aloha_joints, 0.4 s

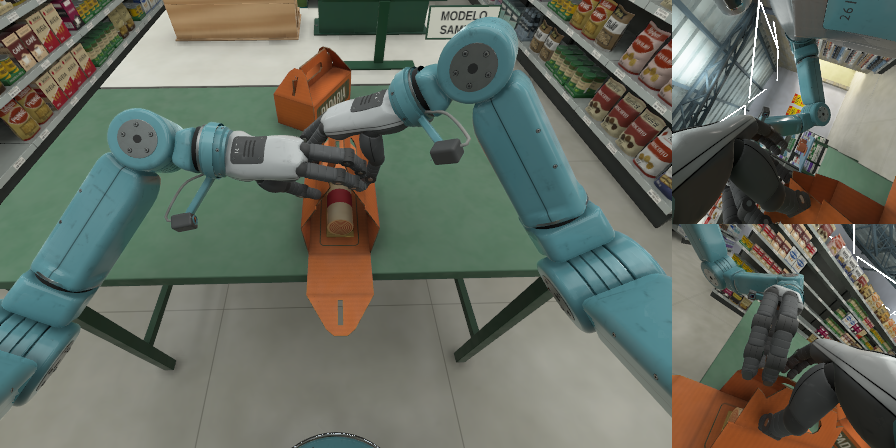R joints 63 14 -34 102 64 -87 -15, 515 -3 154, 5 17 -98, 29 94 18, 66, tips 15 7 123, 21 88 126, 4 88 125. L joints 47 27 -30 108 104 -62 -69, 466 3 173, 22 -72 -66, 32 69 -64, 68, tips 15 -5 124, 21 -88 126, 4 -88 126. Torso joints 222. Base. Head 0 53. Camera 179 0 467, 61 0 -79, 0 -100 0
[0.824, 0.463, -0.521, 1.889, 1.813, -1.082, -1.212, 0.71, 0.015, -0.005, 0.124, 0.021, -0.088, 0.126, 0.004, -0.088, 0.126, 1.098, 0.243, -0.594, 1.787, 1.126, -1.525, -0.258, 0.69, 0.015, 0.007, 0.123, 0.021, 0.088, 0.126, 0.004, 0.088, 0.125, 0.222, 0.000, 0.000, 0.000, 0.001, 0.918]

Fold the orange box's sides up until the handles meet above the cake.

[0.820, 0.465, -0.518, 1.889, 1.816, -1.084, -1.216, 0.70, 0.016, -0.006, 0.125, 0.021, -0.088, 0.126, 0.004, -0.088, 0.126, 1.222, 0.225, -0.717, 1.688, 1.144, -1.608, -0.219, 0.68, 0.015, 0.008, 0.124, 0.021, 0.088, 0.126, 0.004, 0.088, 0.126, 0.222, 0.000, 0.000, 0.000, 0.001, 0.918]
